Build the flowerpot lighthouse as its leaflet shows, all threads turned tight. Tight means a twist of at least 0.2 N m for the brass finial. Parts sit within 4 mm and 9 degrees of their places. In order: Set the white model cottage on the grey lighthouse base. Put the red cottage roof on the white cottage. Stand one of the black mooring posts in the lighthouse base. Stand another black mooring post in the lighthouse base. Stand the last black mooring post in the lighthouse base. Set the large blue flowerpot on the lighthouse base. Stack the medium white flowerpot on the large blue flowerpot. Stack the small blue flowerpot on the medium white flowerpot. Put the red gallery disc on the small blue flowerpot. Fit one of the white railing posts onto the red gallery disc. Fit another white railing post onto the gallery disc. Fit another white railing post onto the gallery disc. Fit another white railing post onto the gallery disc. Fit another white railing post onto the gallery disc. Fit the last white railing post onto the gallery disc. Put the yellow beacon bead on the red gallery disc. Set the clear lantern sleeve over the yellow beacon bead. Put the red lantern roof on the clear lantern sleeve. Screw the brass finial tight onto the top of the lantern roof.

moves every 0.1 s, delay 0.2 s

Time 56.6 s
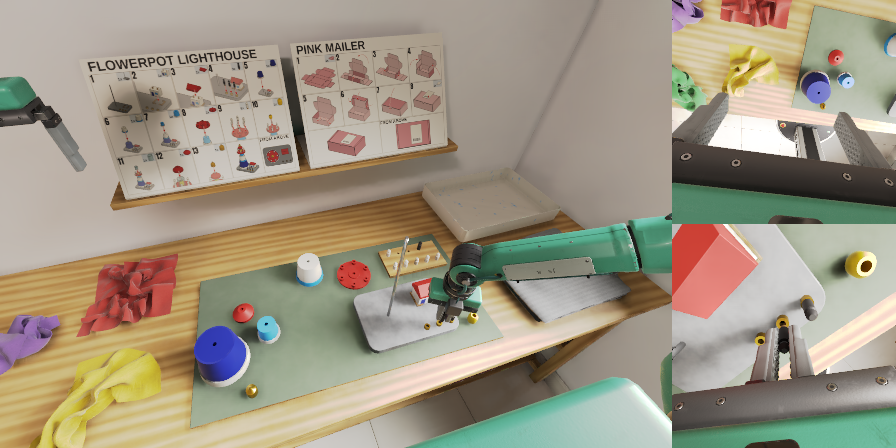C544 R572676349499600500597501475011e639566315 L387563347500600500596500526110e358523259 E485544

R500501500
R500503499499500501500
R500504499
R500505499500500500500
R499505499
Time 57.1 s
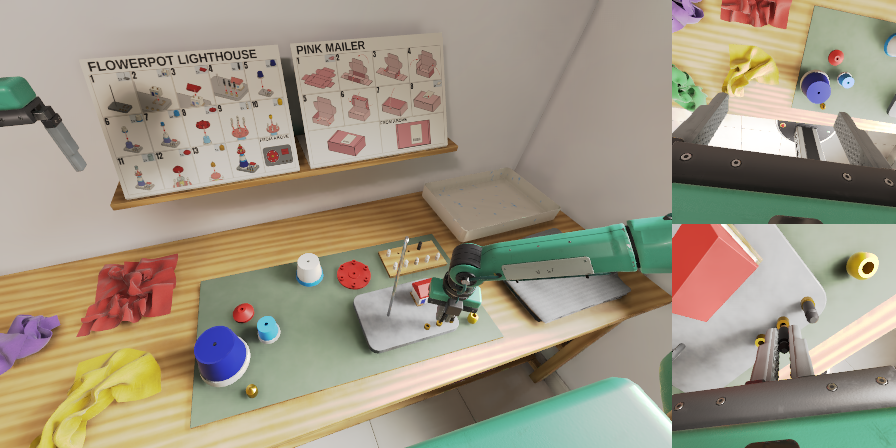C544 R572677349499600499597501475011e639566315 L387563347500600500596500526110e358523259 E485544

R499505499
R500505499
R500503499
hold
hold
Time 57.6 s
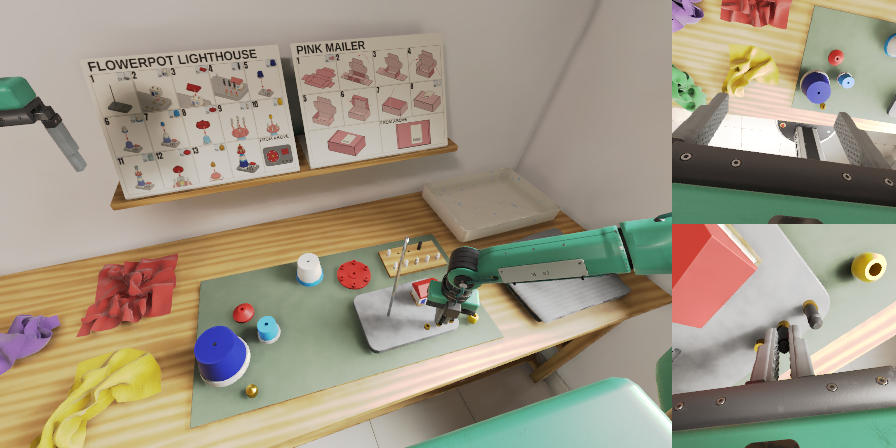C544 R572680349499600499597501475011e638567316 L387563347500600500596500526110e358523259 E485544

R500499499500500500512
hold
hold
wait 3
R500484499e504492497
R501470501e507485494
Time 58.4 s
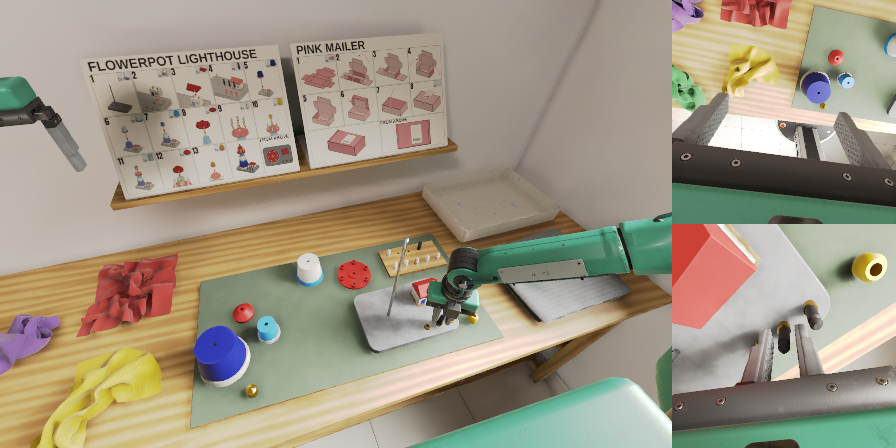C544 R572680349499600499597501475023e637567317 L387563347500600500596500526110e358523259 E485544

R501463506
R501466513
R502470531
R503474549500500500503
R502481559
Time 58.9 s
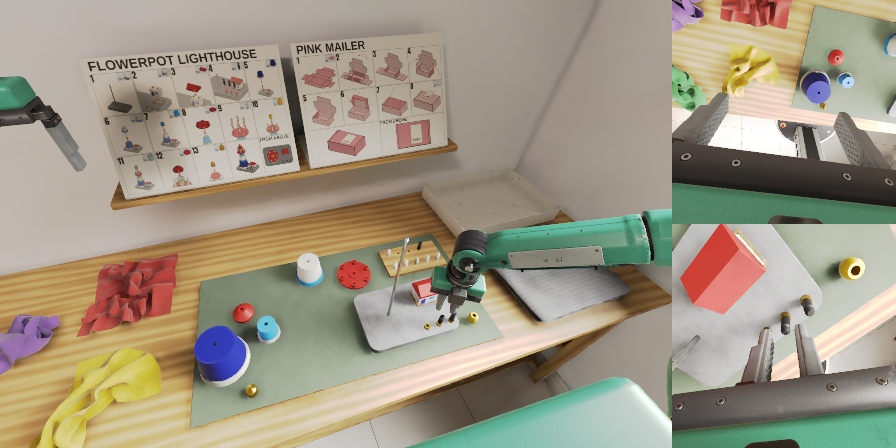C544 R572667352499600499597501475023e641562313 L387563347500600500596500526110e358523259 E485544

R501489562e475496528
R501497563501500500500
R501501563
R500507561
R499512557
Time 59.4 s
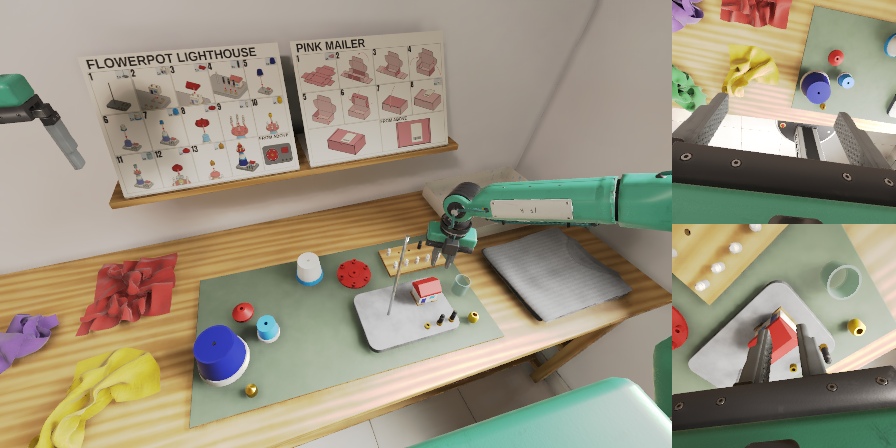C544 R573658382498600499597501475026e631558323 L387562347500600500596500526110e358522258 E485544

R498515549
R498517541502500499500
R499518532
R499517524
R500518513
